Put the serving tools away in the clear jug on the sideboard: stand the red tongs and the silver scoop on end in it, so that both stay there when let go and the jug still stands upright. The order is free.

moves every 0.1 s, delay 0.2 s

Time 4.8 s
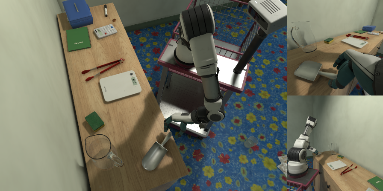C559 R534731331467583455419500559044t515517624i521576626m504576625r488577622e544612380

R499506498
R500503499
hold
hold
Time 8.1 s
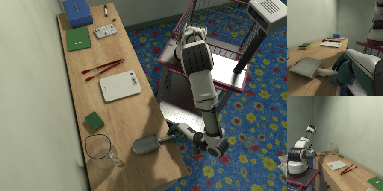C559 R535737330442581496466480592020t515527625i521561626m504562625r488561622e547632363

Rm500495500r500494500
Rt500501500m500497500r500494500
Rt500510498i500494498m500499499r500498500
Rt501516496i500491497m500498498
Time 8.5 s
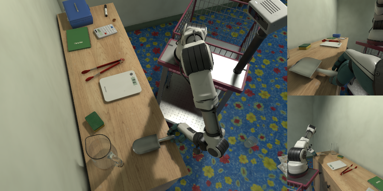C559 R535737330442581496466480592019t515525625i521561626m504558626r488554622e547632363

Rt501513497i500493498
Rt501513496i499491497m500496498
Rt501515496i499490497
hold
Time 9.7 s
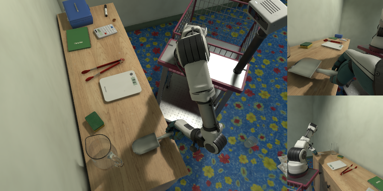C559 R532729333455589499456479588016t515528624i521560626m504559625r488554622e540624371

R483472506507491486500
R482474505508491486500t502516495i499489496m501495497
R480475505509490487500t502519494i499487495m501494497
R479477503509490488500t502521494i499486495
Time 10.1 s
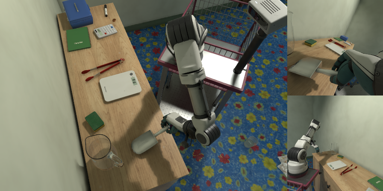C559 R525718335475597505441481579016t515528624i521560626m504558625r488554622e532614382

R480478502509489488500
R480480500509489489500
R479481499509489489500m500493497
R479483497510489490500
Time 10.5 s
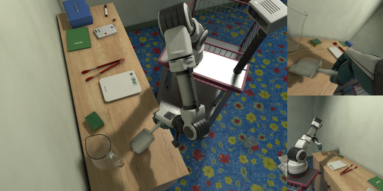C559 R516709336491598516426483565015t515529624i521560626m504559625r488554622e526611389

R479484495510488491500
R480486493510487491500
R480487492511487492500
R482488491511487493500
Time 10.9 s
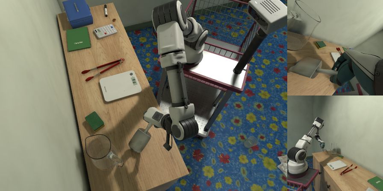C559 R507702334501595530414486548015t515529624i521560626m504558625r488554622e521612391

R484489489511487493500
R485491488511487494500e503508489
R486492487511487495500e506508487
R488491486511486496500e507508487
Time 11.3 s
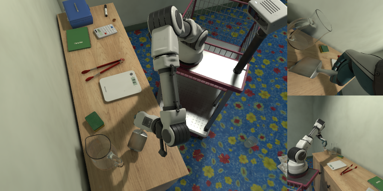C559 R499698330504588547405489529015t515529624i521560626m504559625r488554622e520616388

R489490486510486496500e510507487
R492482487509487497500e510502492
R494472490507488498500e513495497
R495459493505489499500e517486503
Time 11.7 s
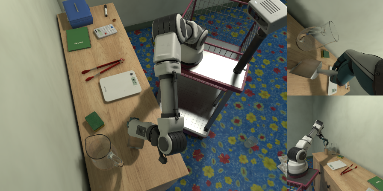C559 R494693324498580560401492508015t515529624i521560626m504558625r488554622e523618383

R496451496504489500500
R496447496503489500500
R494447496503489500500
R491447494503487501500
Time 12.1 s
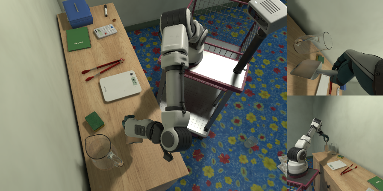C559 R491674322489576564401494490015t515529624i521560626m504558625r488554622e529611386

R488448492503486501500
R484452491503485500500
R479456489504484500500
R475462486504483501500
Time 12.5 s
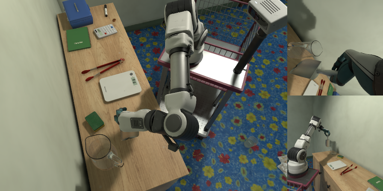C559 R485652318476573564405495470015t515529624i521560626m504558625r488554622e532607391

R472467484504482501500
R469475483504482501500
R465482481504482500500
R466489482504484500500e483513495
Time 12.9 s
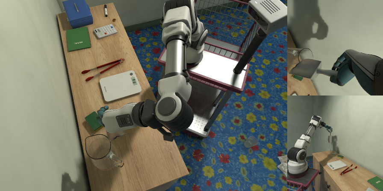C559 R472638311459569560416497446015t515529624i521560626m504558625r488554622e530607391

R471493484503486501500
R478496488502489501500
R488497493501493501500
R496499497
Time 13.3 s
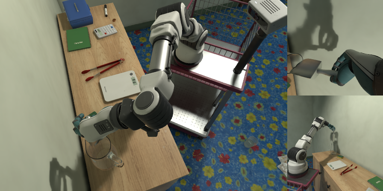C559 R458635303447565554428500430015t515529624i521560626m504558625r488554622e524612389

hold
hold
hold
hold
Rt503520493m500494497
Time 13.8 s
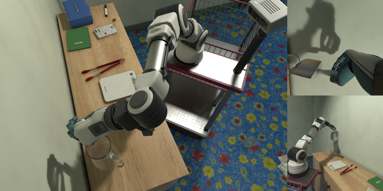C559 R456635303445565553430500428015t515529624i521560626m504558625r488554622e523612389

R503498500
hold
hold
hold
R502501501
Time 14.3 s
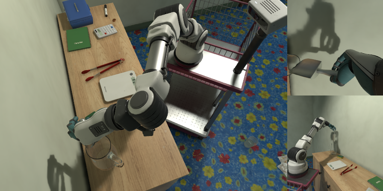C559 R457635302446565553430500428015t515529624i521560626m504558625r488554622e523612389

R501505502
R500512503499500500500
R500519504
R500527503499500499500
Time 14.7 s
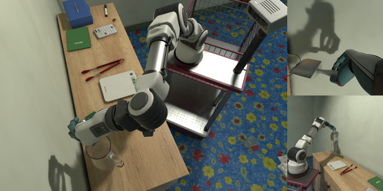C559 R456638303445565552430499428015t515529624i521560626m504558625r488554622e523612390

R501533502
R501538502
R502538501
R502539500
